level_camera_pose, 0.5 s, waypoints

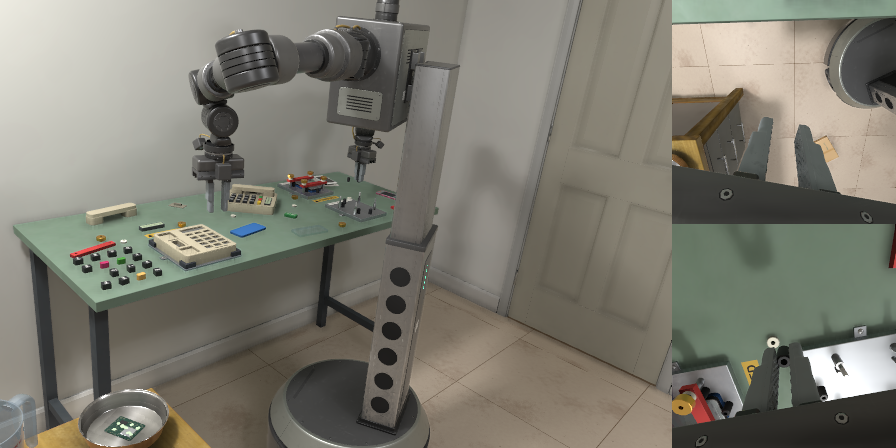R 154 599 2164, 0 100 1, 72 1 -69, 12. L -237 455 1268, 0 100 0, 86 0 50, 23. Base. Camera 692, 4 35 94, 99 -10 0
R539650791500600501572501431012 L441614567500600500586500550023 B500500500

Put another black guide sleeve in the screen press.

R537656767500600500571500430007
